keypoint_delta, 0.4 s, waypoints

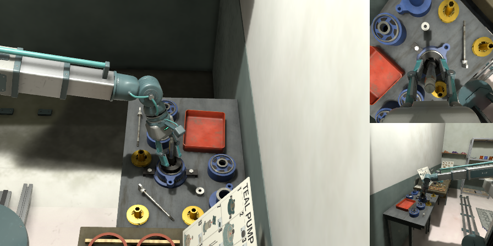R 6 1206 973, 29 91 -29, -71 0 -71, 39. Base. Camera 1252, 3 73 68, 100 -4 0

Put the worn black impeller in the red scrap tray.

R500500500472500473527500528
